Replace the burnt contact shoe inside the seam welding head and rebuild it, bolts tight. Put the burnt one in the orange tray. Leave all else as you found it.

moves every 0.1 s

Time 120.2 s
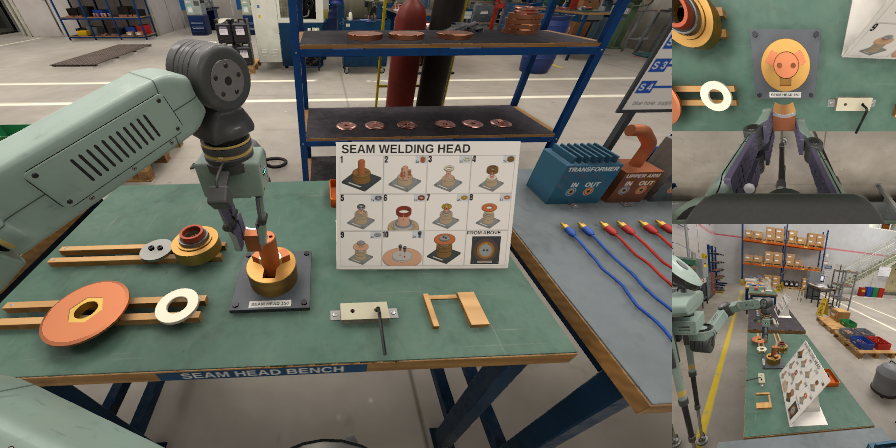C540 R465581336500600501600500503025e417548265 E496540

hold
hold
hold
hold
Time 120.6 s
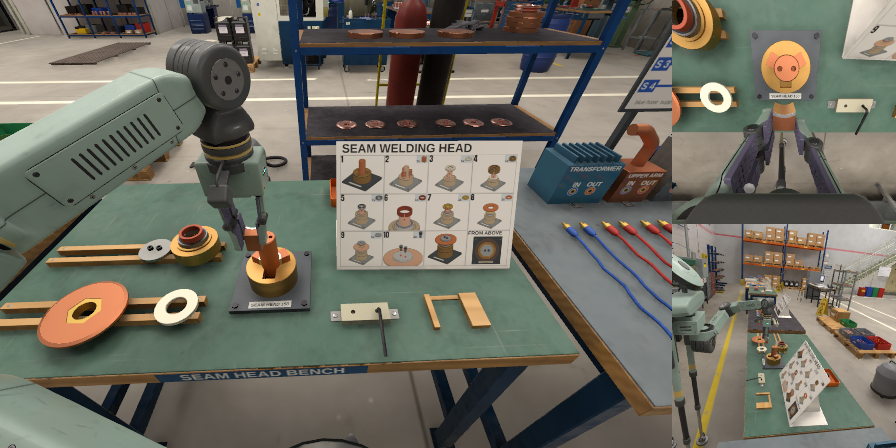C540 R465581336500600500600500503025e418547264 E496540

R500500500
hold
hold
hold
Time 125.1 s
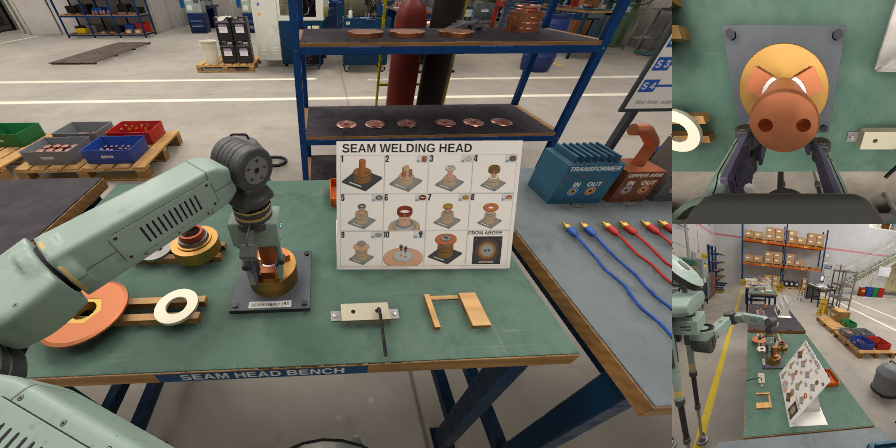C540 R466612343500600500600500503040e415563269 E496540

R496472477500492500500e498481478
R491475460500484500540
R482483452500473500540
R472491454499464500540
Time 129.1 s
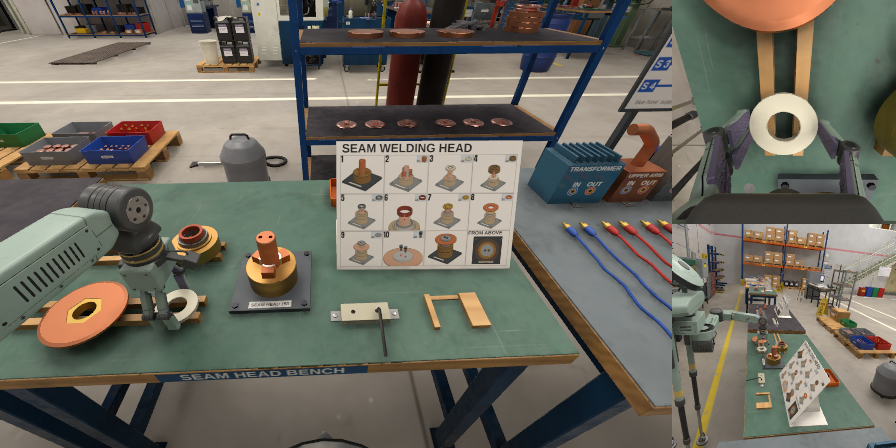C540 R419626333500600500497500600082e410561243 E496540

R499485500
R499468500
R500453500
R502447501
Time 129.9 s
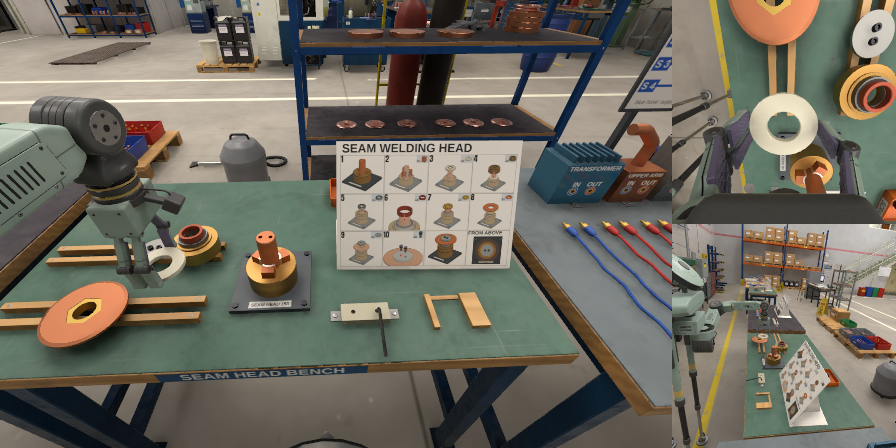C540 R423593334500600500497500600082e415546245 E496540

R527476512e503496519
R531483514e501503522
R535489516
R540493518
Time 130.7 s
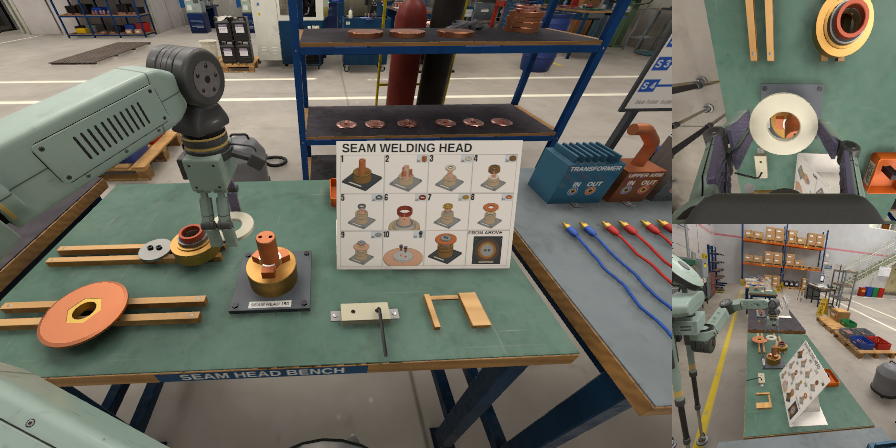C540 R455584348499600499497501600082e421541267 E496540

R534509515
R521518509
R508524504
R502525501
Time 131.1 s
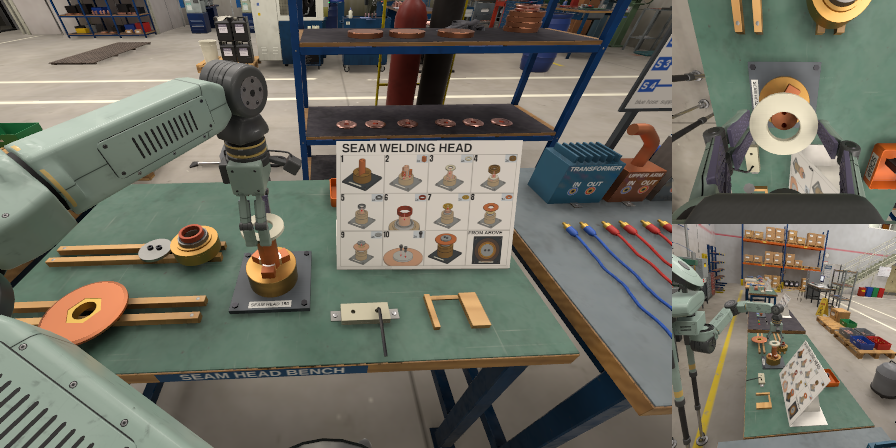C540 R465591353499600500497500600082e424542274 E496540

R500527500
R500529500
R499532500
R499531499
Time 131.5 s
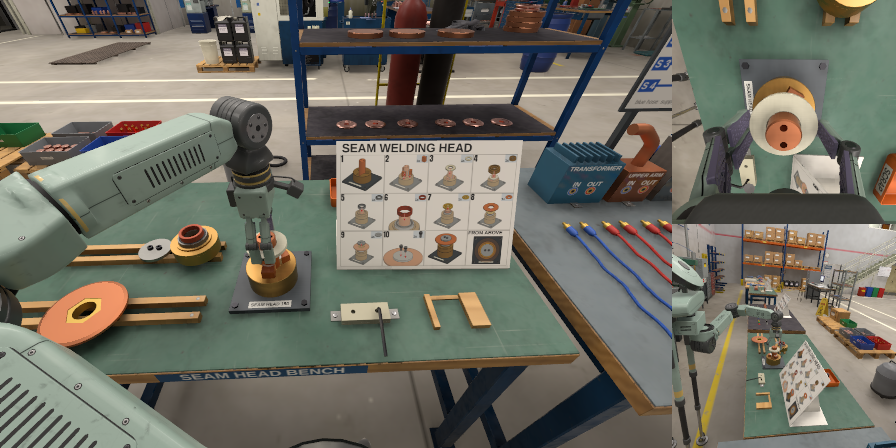C540 R465603353500600500497500600082e421548275 E496540

R499524499
R499515499500500500518
R499507499
hold
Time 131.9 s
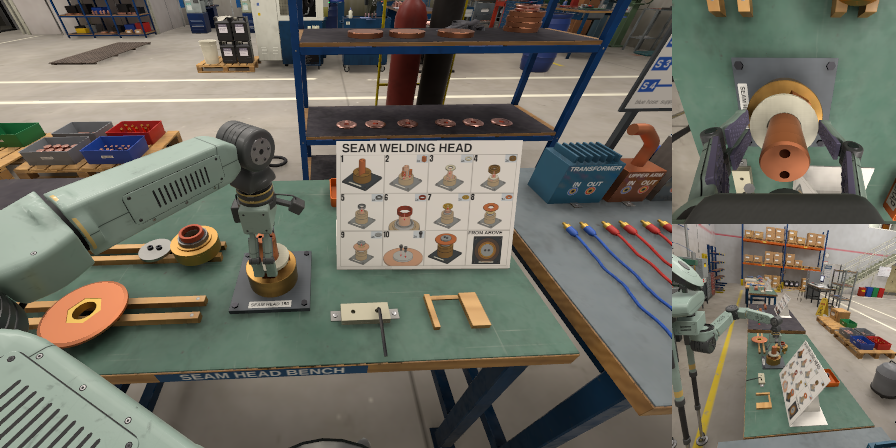C540 R465611353500600500497500600089e420551275 E496540

hold
hold
hold
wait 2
R500485501
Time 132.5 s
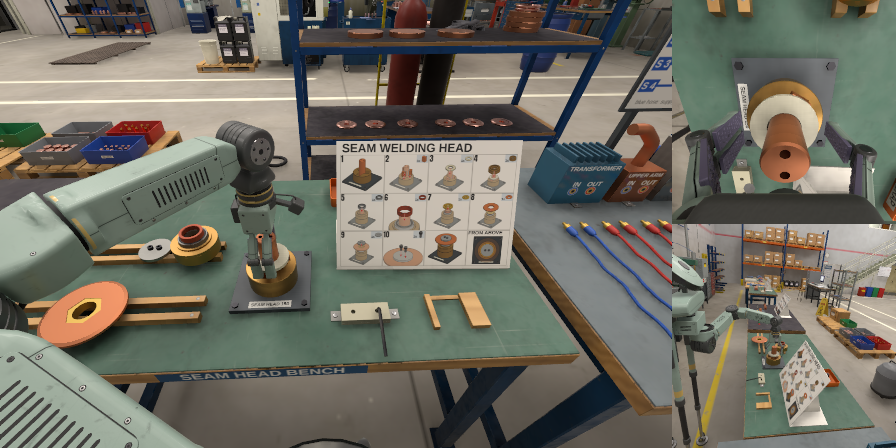C540 R465611353500600500497500600100e420551275 E496540

R499469501
R497457502
R490457504500500500520
R475471511
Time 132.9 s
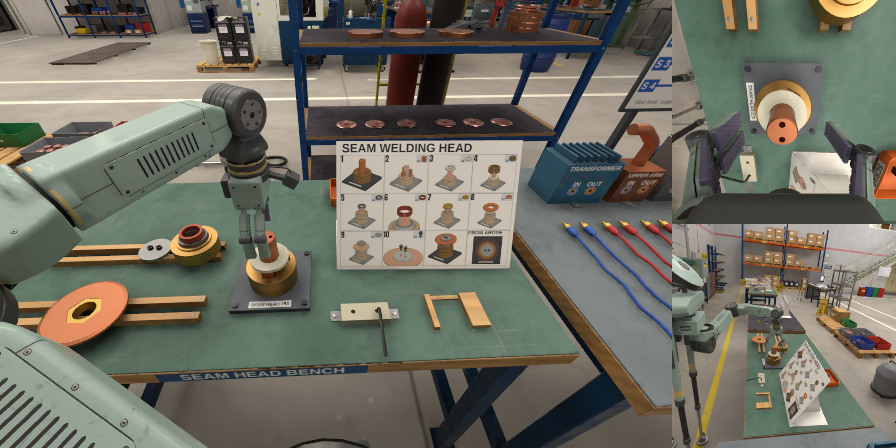C540 R463595354500600500497500600101e422545274 E496540

R459490518
R449502523
R446506524
R445507524
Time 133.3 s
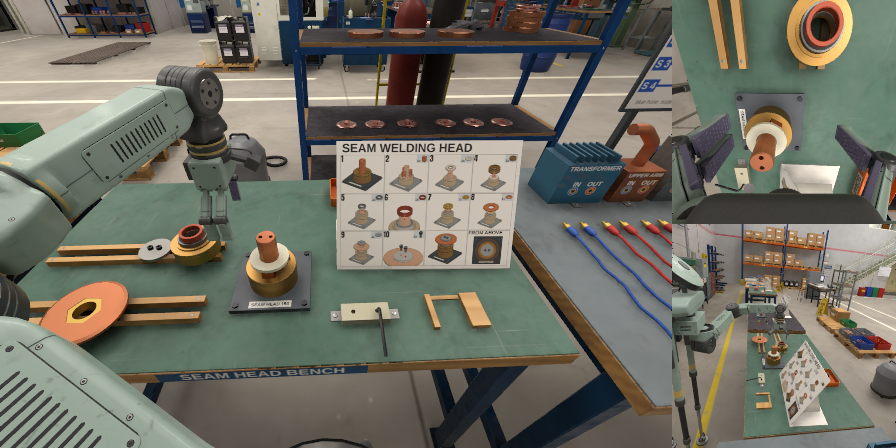C540 R444593363501600499497501600120e422547277 E496540

R444508524
R446510523
R451513521
R464522515
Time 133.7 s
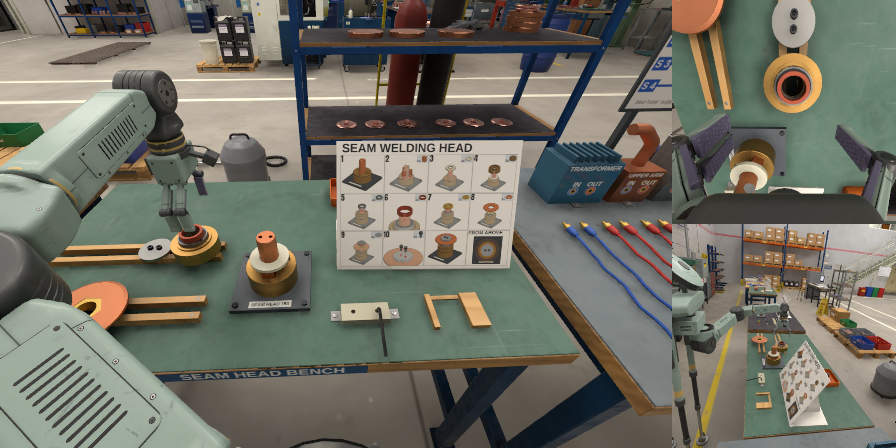C540 R421597372501600499497501600120e424553284 E496540

R477529509
R487531504
R494527502
R498517500
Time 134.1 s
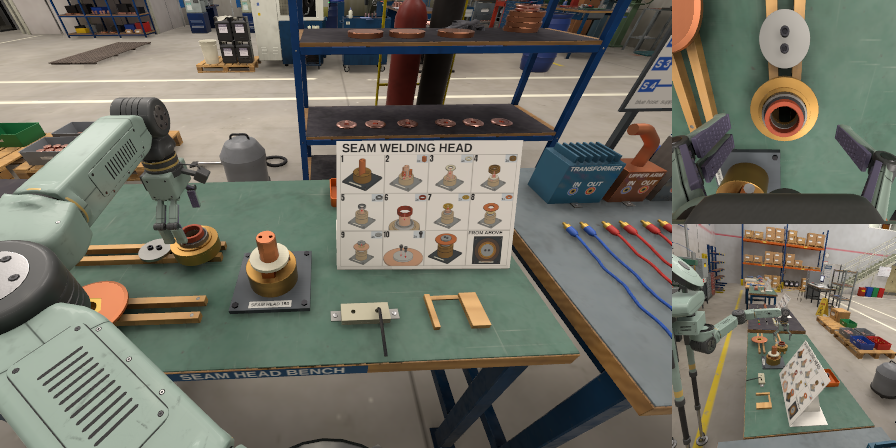C540 R415609375500600499497501600120e423559286 E496540

hold
R500500500
hold
hold
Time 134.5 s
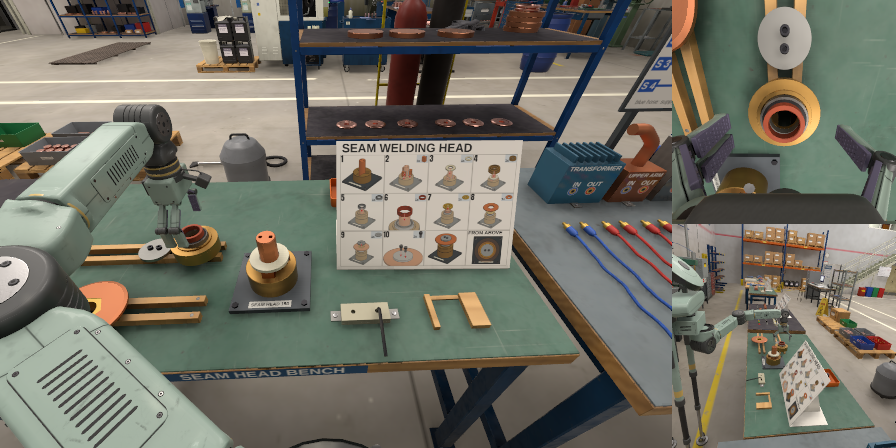C540 R414610375500600500497500600120e423559286 E496540

R500517500
R500532500
R499537500
R499530500
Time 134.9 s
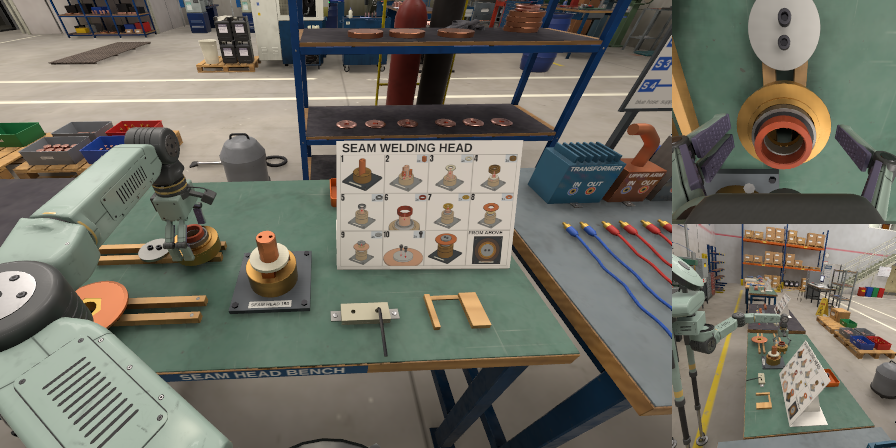C540 R414622375500600500497500600120e422564285 E496540

R501516500
R501506500
hold
hold
R499500500500501500460
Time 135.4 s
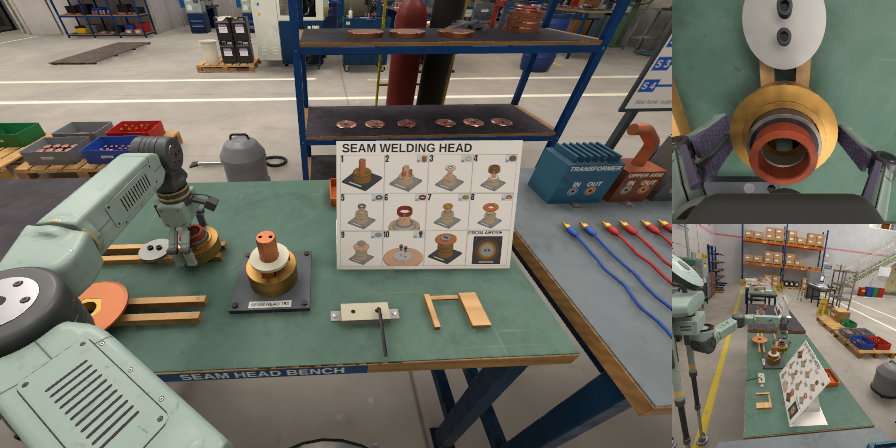C540 R415625375500600500497500600120e421567285 E496540

R500500500500501500460
R500500500500500500460
R500500500500500500460
R500500499500500500490
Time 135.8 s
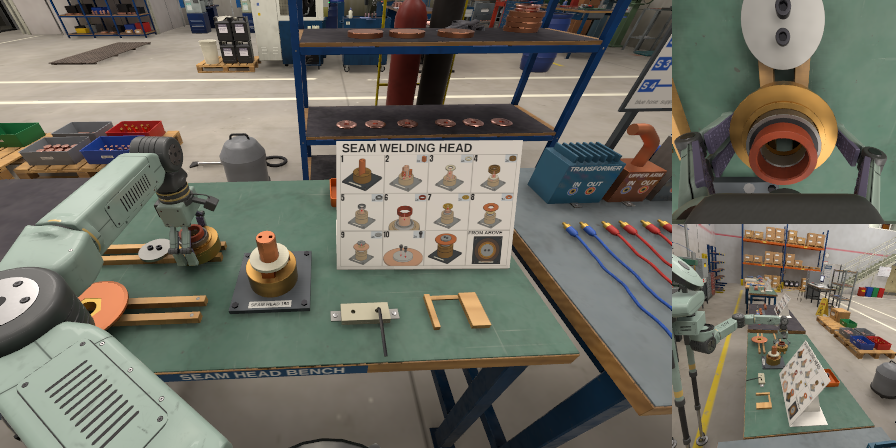C540 R414625375500600500497500600109e421567285 E496540

R500500500500500500490
R500500500500500500490
hold
hold
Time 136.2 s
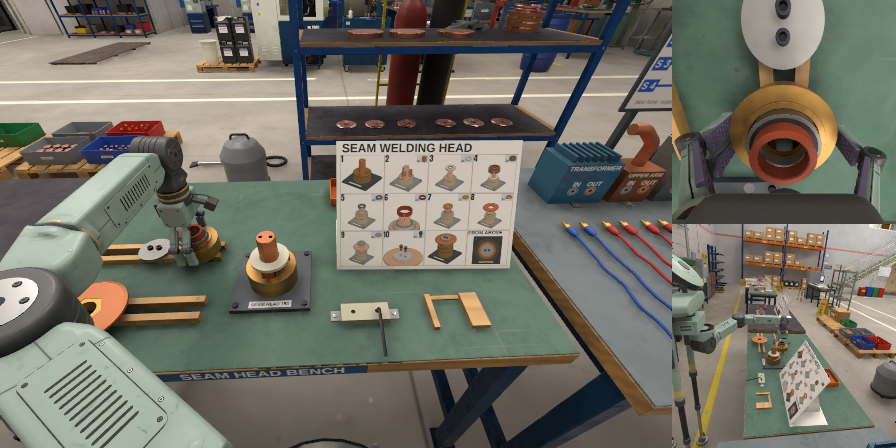C540 R414625375500600500497500600109e421567285 E496540

hold
hold
R500489500
R500477500
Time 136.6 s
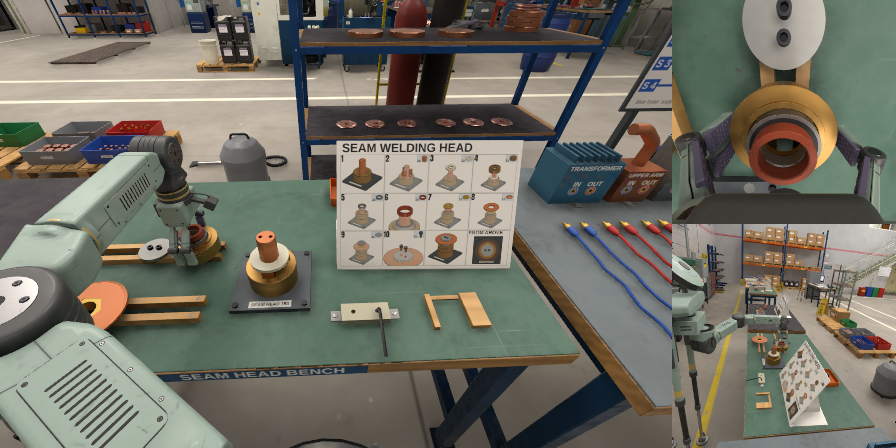C540 R415624375500600499497501600109e421566284 E496540

R500460500
R501445499
R504444498
R506451498
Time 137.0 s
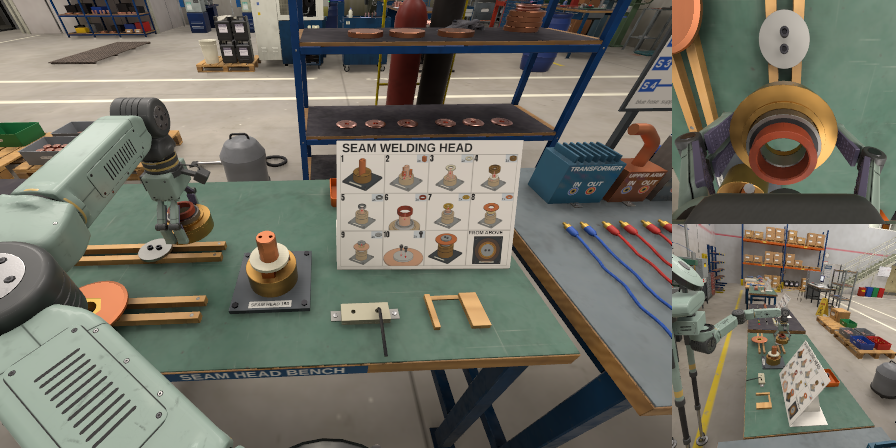C540 R415605374500600500498500600109e423558285 E496540

R510458496
R514462494
R518466492
R520472490
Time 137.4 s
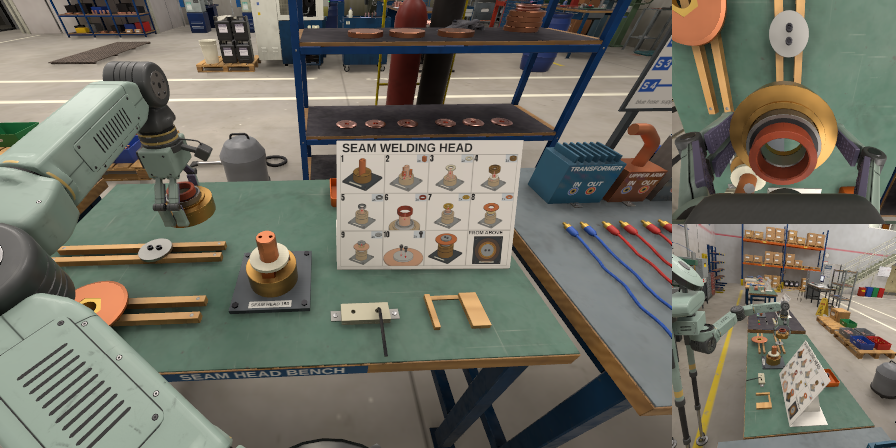C540 R421592372500600500497500600109e425551284 E496540

R524477489
R528480488e501485489
R533484486
R534487485
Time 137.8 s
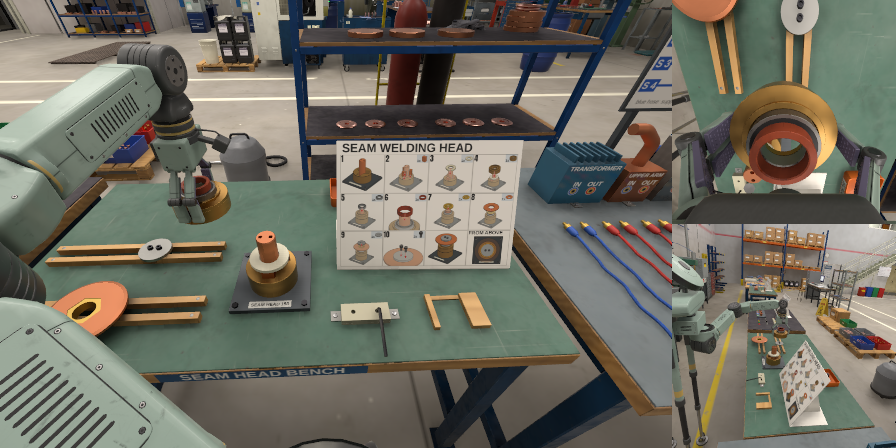C540 R434586366500600500497500600109e425545279 E496540

R537492484
R540494483
R541495482
R541494482
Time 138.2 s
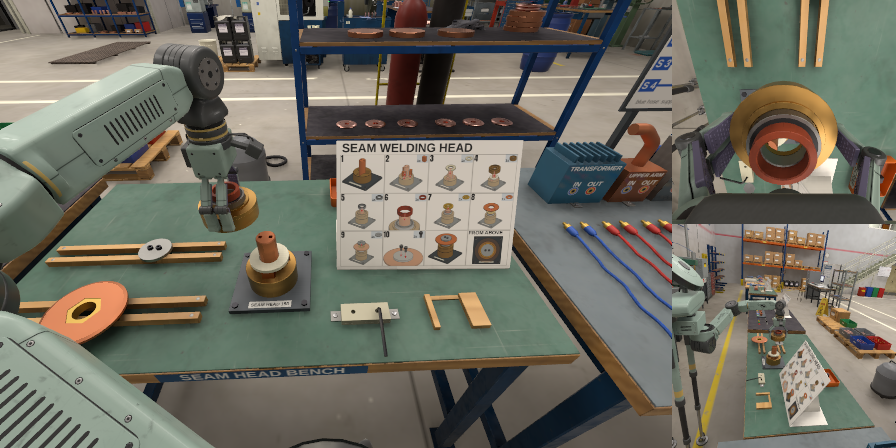C540 R451585359499600500497500600109e424542275 E496540

R540495482
R538497484
R528504488
R515511493
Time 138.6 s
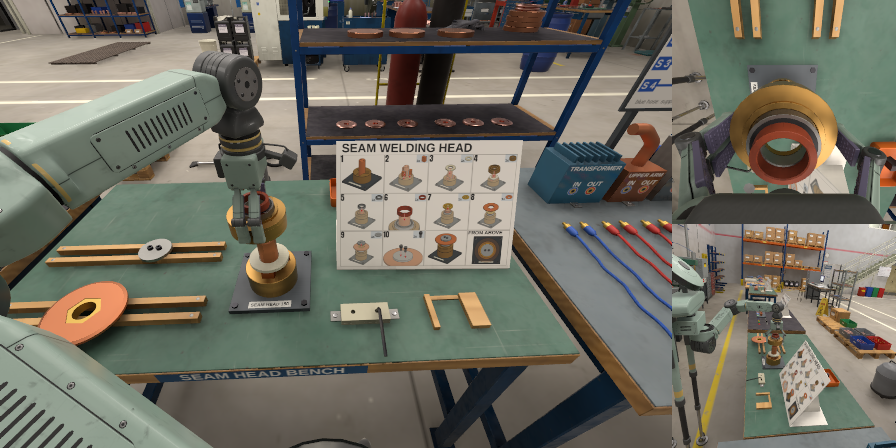C540 R464588353499600500498500600109e424541273 E496540

R506516497
R501516499
R500518500
R500521499
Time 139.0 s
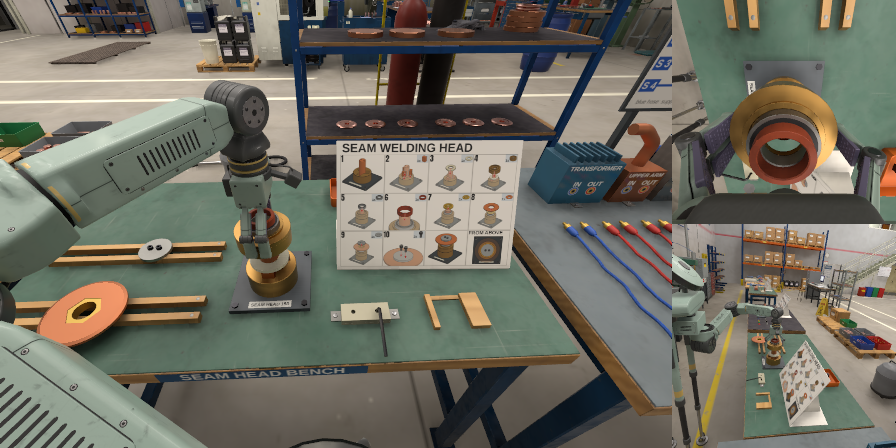C540 R465598353500600500498500600109e422544274 E496540

R500525500
R500526500e496510501
R500523499e497509501
R499520499e497508500
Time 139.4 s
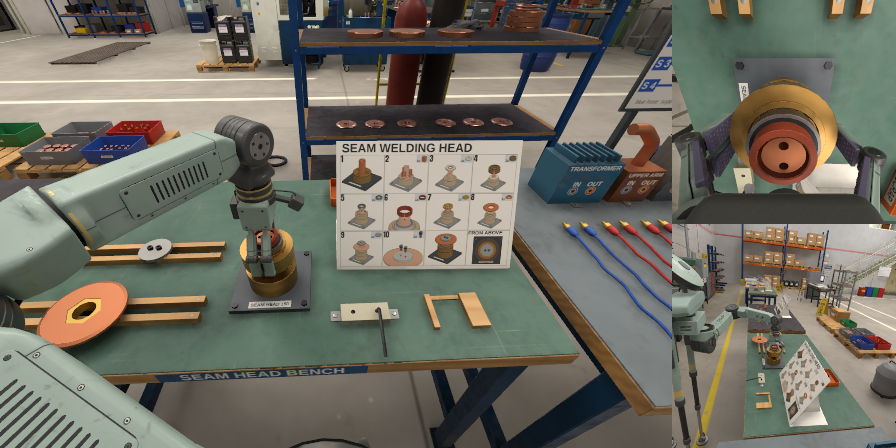C540 R465610353500600500497500600109e420549274 E496540

R500515499e498507501
R500514499500500500511e499504501
R500507499
hold
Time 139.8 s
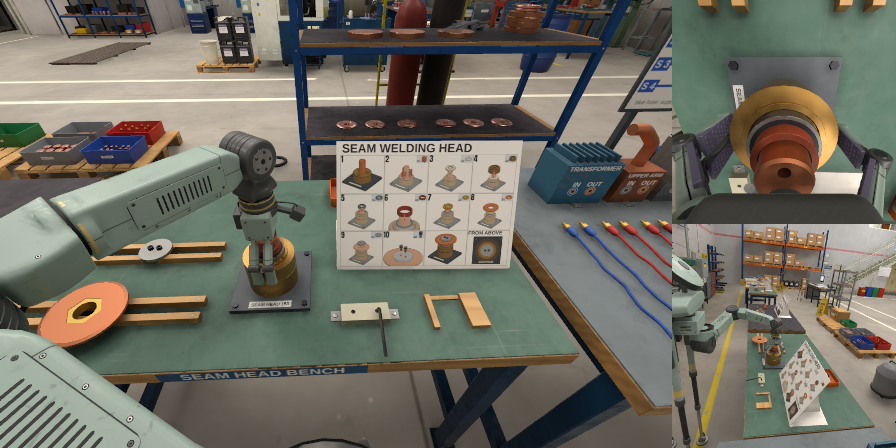C540 R465615353500600500497500600118e420552275 E496540

hold
hold
hold
R500488500
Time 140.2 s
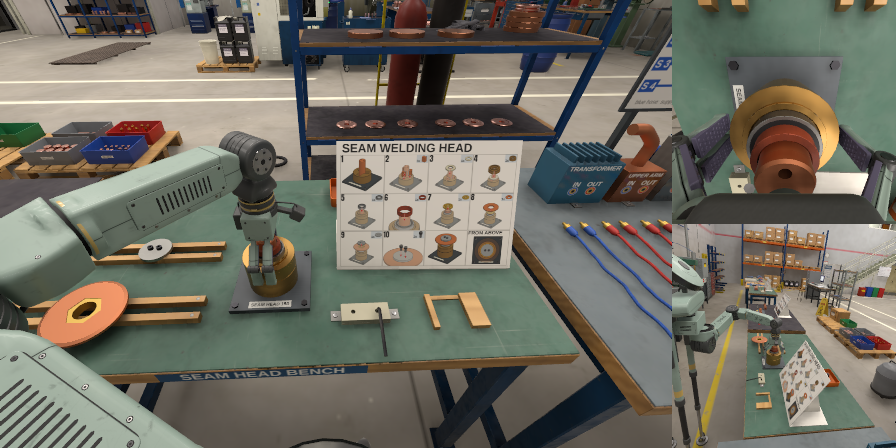C540 R465615353500600500497500600120e420552275 E496540

R500475500
R499461500
R497455499501500500500
R487457496504500499500
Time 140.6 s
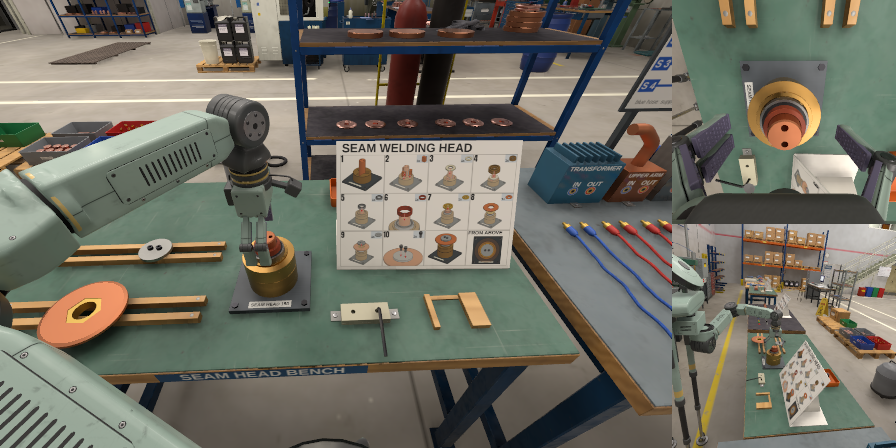C540 R464598353500600502498498600120e421546273 E496540

R474467493508501499460
R458483488514503498460
R445495484518504498460
R440500482519503498460
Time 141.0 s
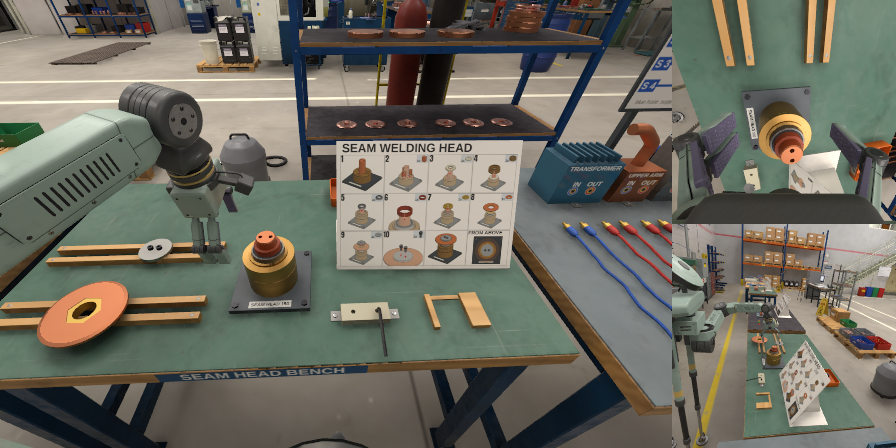C540 R445592347503597523501477597107e415549254 E496540

R439501483520503498460
R441501483520504498460
R440502481520504497460
R443504478520504497466
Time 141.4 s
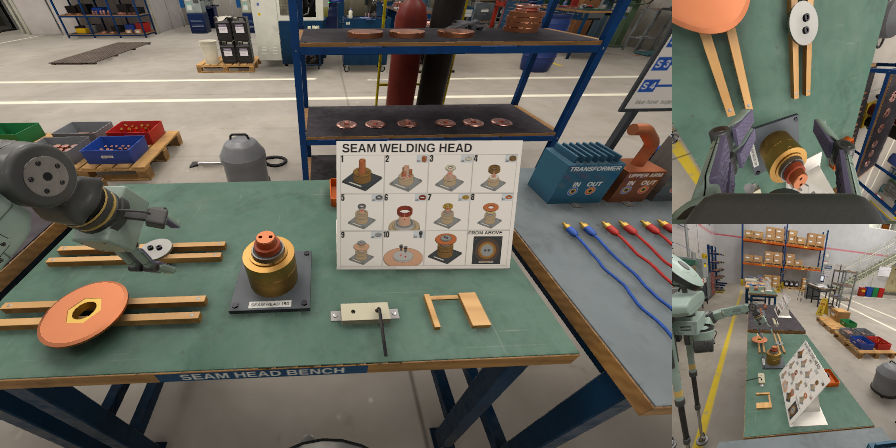C540 R420592340510586550505450586071e410568227 E496540

R446507475520503498500
R448510470520503498500
R452513467519503498500
R453516464519503498500
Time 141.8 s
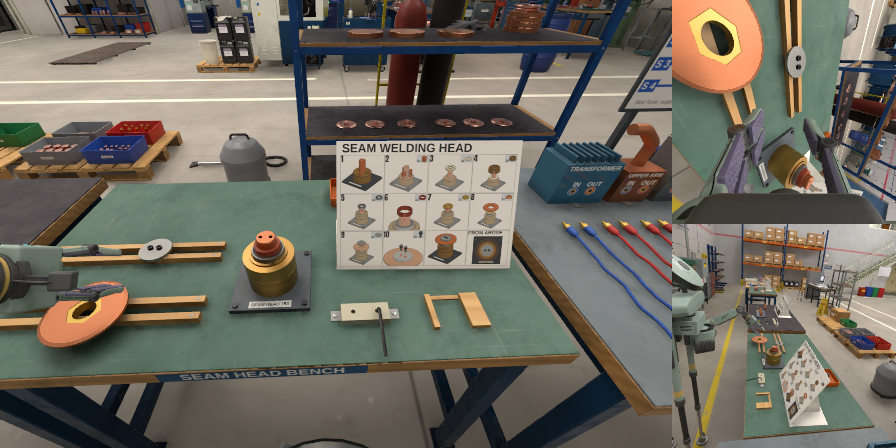C540 R398597327516568572506426567051e416592209 E496540

R454518462520504498500
R457517462519504498500
R456518462519503498500e521552501
R458520465519503498500e517546511
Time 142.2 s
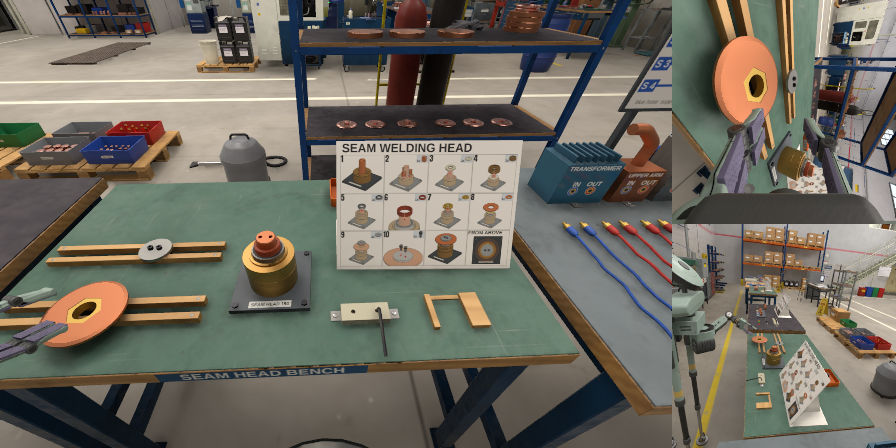C540 R379604311521543587506410543051e425615203 E496540

R462525468519504498500e513535513
R473528478516503498500
R483531488513503498500
R492531498510502499500
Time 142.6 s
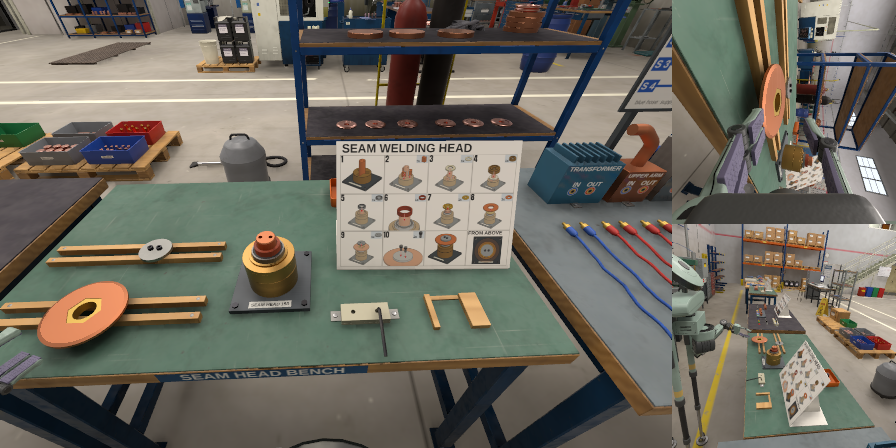C540 R368616302527522594505402521051e430628208 E496540

R498527502508501499500
R500516502
R500506501501500500500
hold
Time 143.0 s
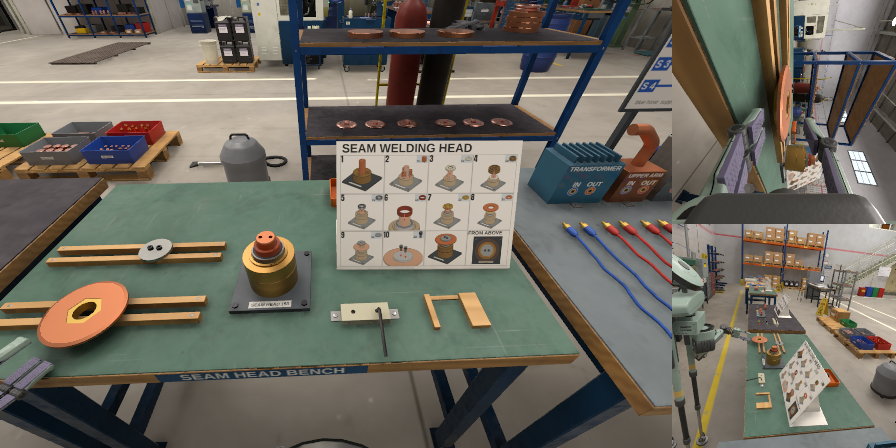C540 R368622303528516595504401515051e433633211 E496540

hold
R504502516
R508504530
R509504531
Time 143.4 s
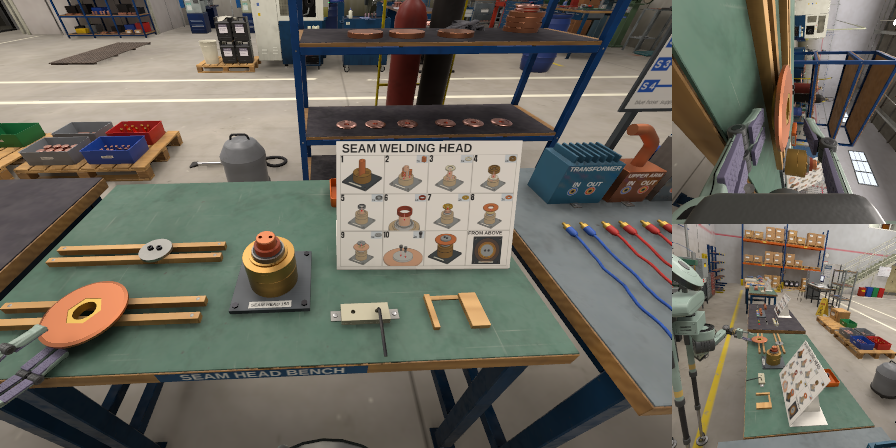C540 R370623311528516595504401516051e432634213 E496540

R507501522
R505500516
R504500513
R502500508
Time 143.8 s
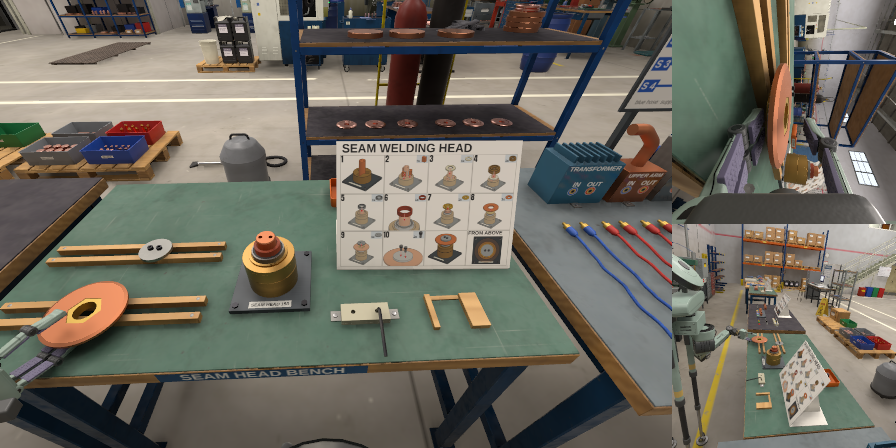C540 R373623318528517595504401516051e432635216 E496540

hold
R500500500
R500500500500500500460
R500500500500500500460
R500500500500500500460
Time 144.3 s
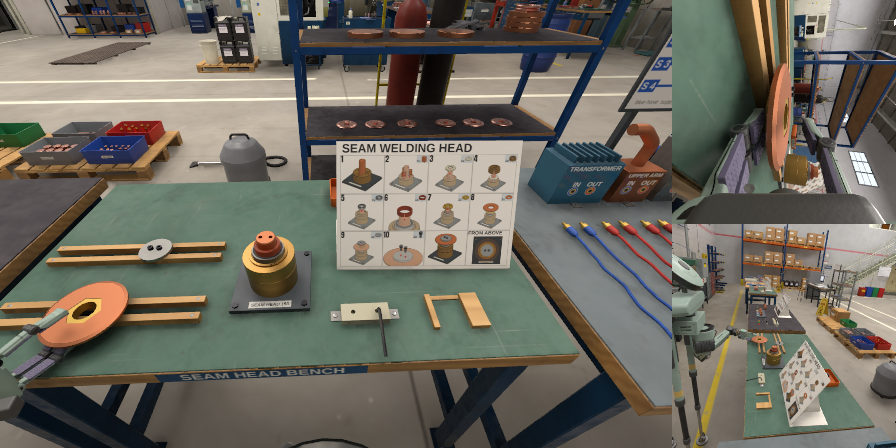C540 R373623318527517595504401516045e432635217 E496540

R500499500500500500460
R500497500501500500460
hold
hold
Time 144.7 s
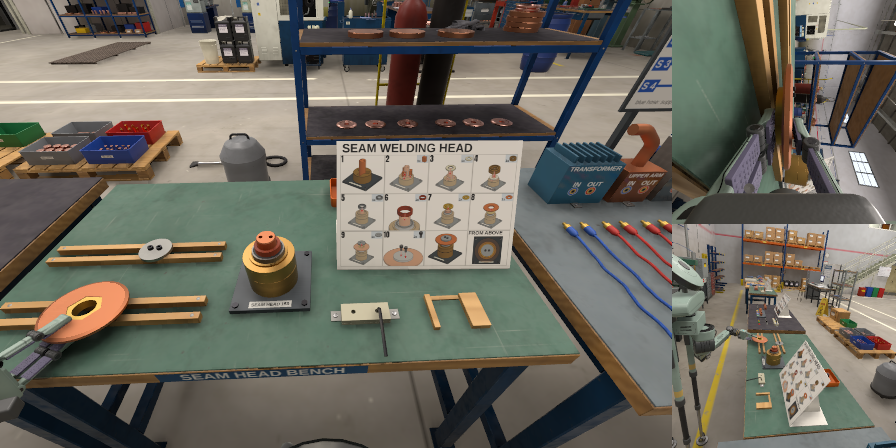C540 R372624318527517595504401516020e432635217 E496540

hold
hold
hold
hold
hold
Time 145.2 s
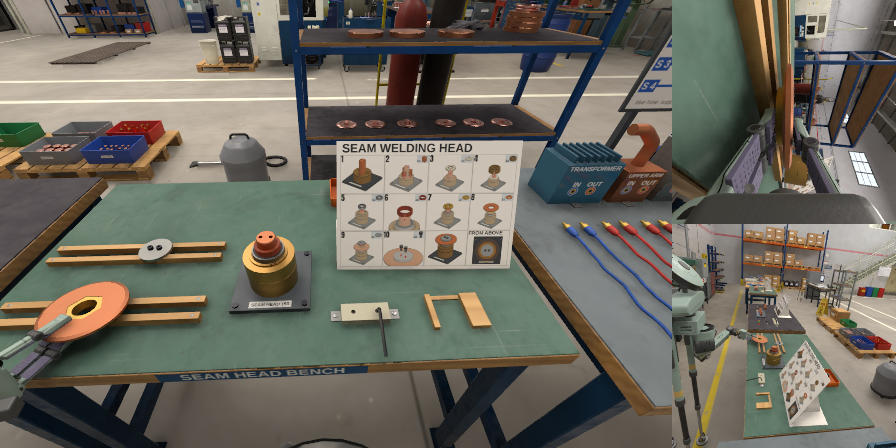C540 R373624318527517595504401516020e432635217 E496540

hold
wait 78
R501494500503500500500
R501489500506501499500
R500483500509501498500
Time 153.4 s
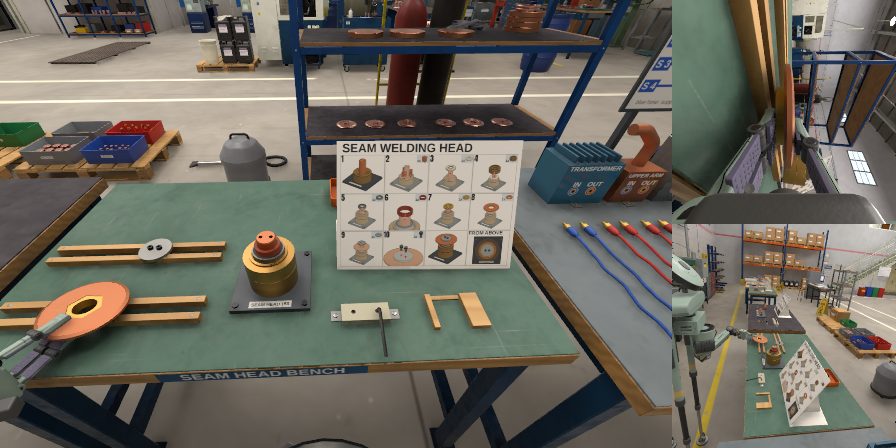C540 R373623318528514595504401514020e433636217 E496540

R500480499510501497500
R500473499512501496500
R502469499513502496500
R504467500513503497500e498500505
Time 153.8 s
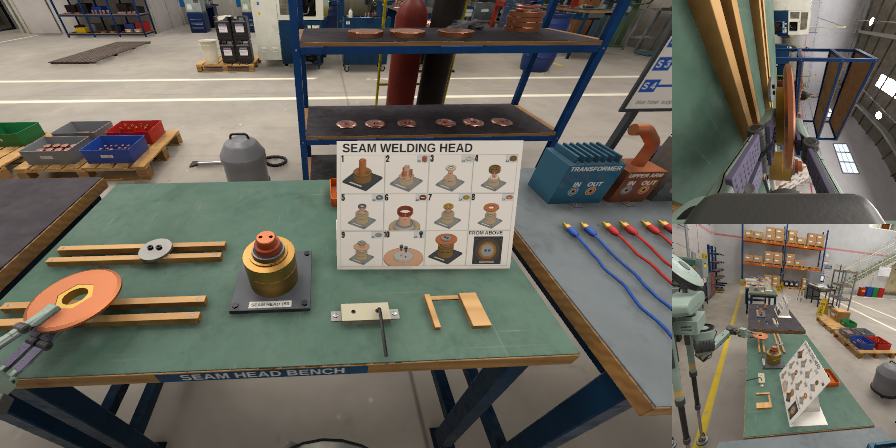C540 R373614318531502595500400502020e432636219 E496540

R509469502511503497500
R519473505509504497500
R530476508507506497500
R539480511506507498500
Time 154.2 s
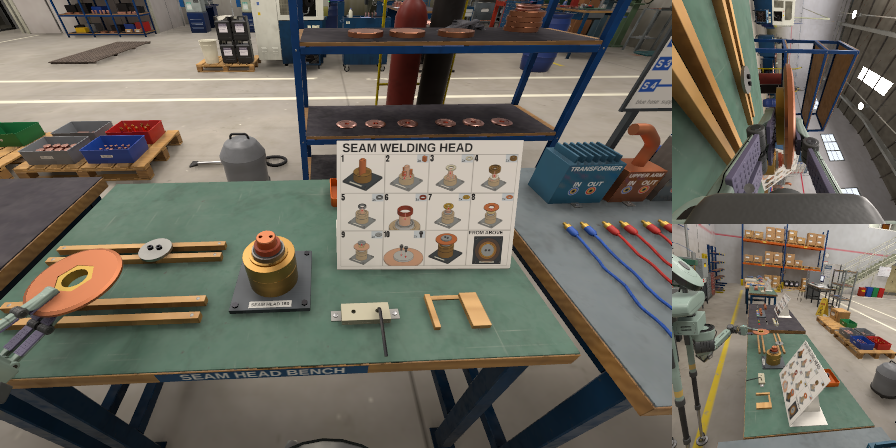C540 R380604320536493593497400494020e432637220 E496540

R546481513505507498500
R549482513504508498500e512513503
R550481513504508498500e510510503
R549481513505508499500e509510505
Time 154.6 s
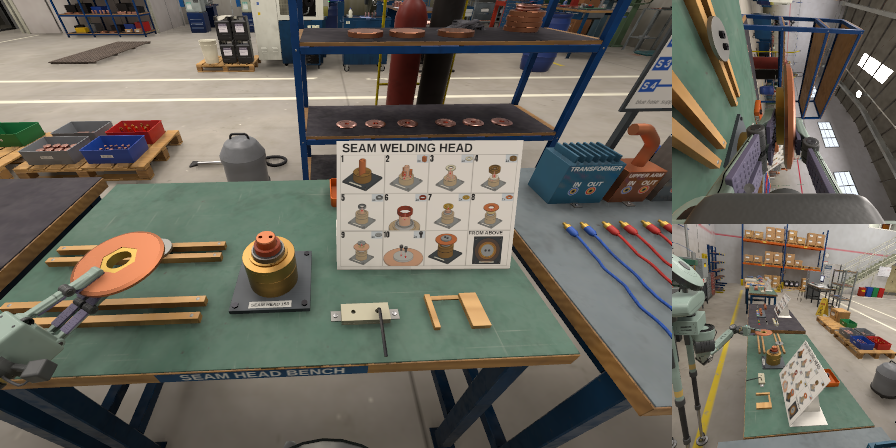C540 R400598325546491589495400493020e436641220 E496540

R548482513505508498500
R548483514504508498500
R548484514503507498500
R546486514503507498500
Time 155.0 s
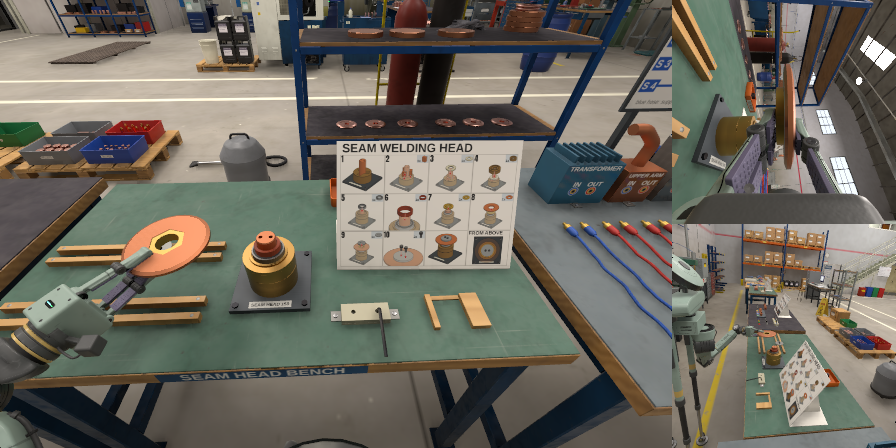C540 R421592331555490583494400492020e439644223 E496540

R542489513503507498500e504506508
R538492513502506499500
R536493512501505499500
R535495512501504500500
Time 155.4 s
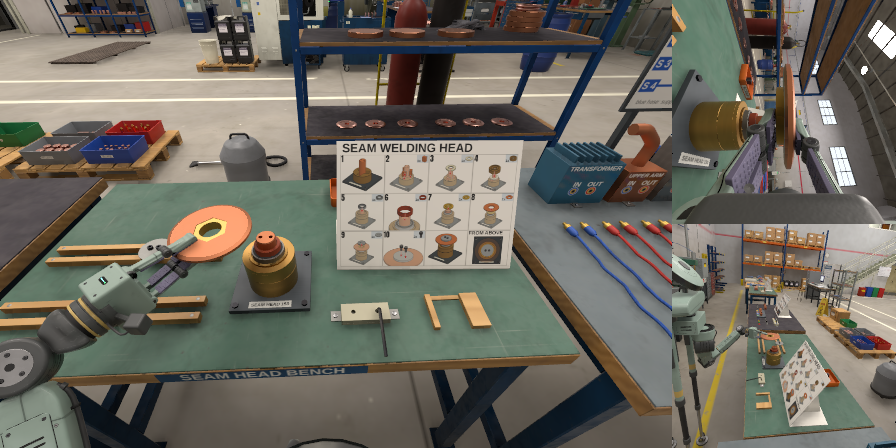C540 R438590337562492578495400494020e439645225 E496540

R534497513501504499500
R535498513501505499500
R533498512501505499500e501503509
R527500510502504499500e502503507
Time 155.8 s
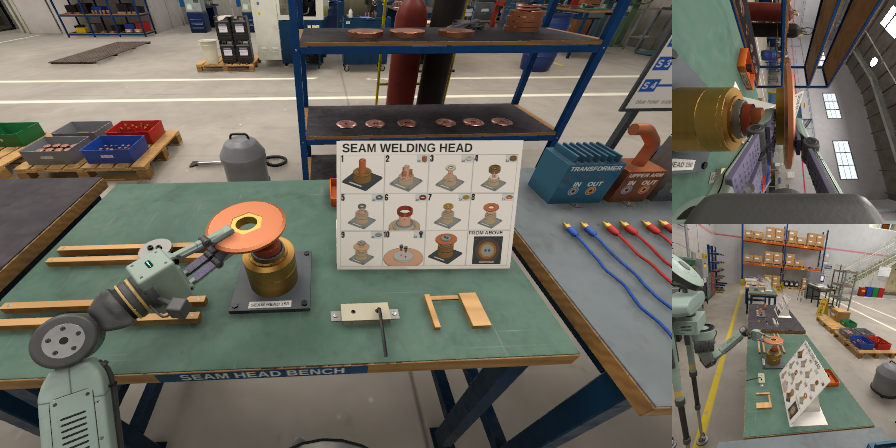C540 R452590343567496574497400497020e438645228 E496540

R517502506502502499500e505506506
R508505503e509509504
R504507501
R501503500
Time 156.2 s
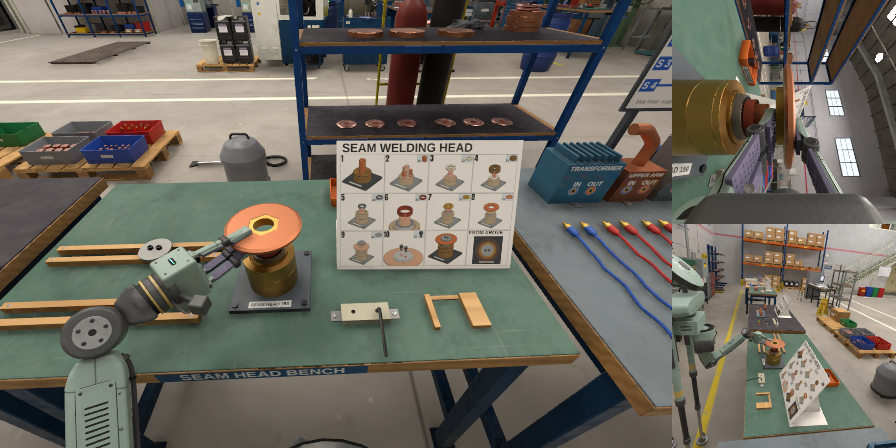C540 R458594345568497573498400498020e440647229 E496540

hold
hold
R500496499
hold
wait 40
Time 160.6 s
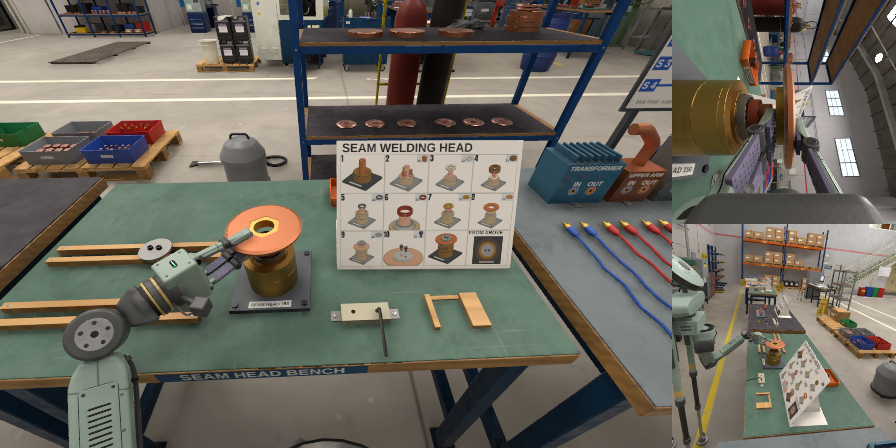C540 R457594345568497573498400498020e440647229 E496540

R500497499501501499500
R500497498500500500500
R500499498500500499500
R500501499
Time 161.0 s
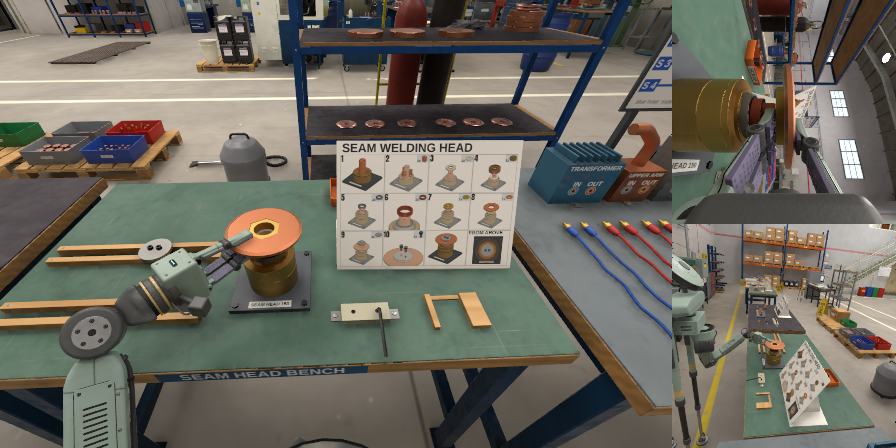C540 R457595344569501573500400501020e439646229 E496540

R500502499502500498500
R500502499502500499500
R501502499502500499500
R500503499502500499500
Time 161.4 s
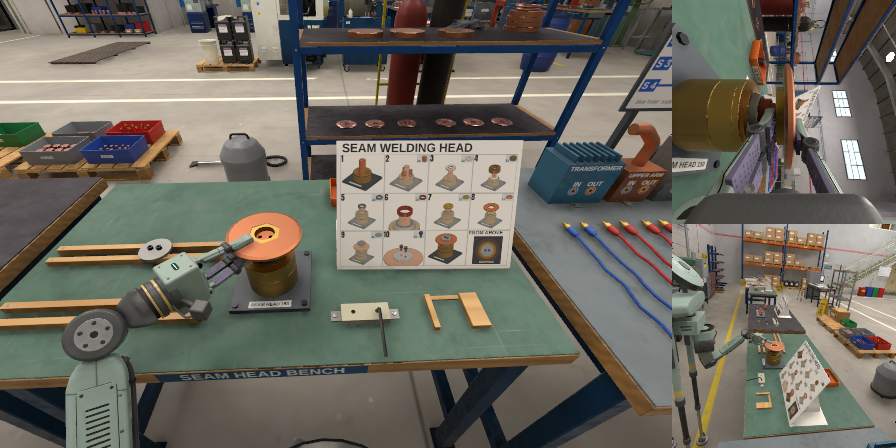C540 R457598344568502573501400502020e439646228 E496540

R500505499
R499506500
R499504500
hold
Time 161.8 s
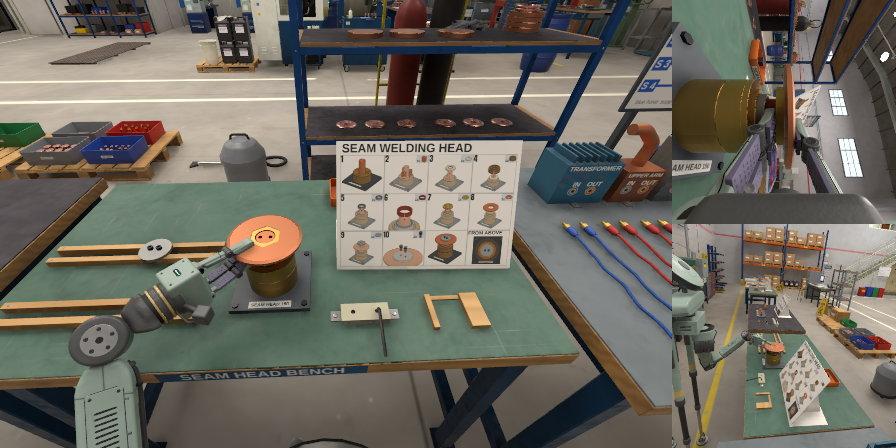C540 R457600344569499573499400499020e443649229 E496540

hold
hold
hold
hold
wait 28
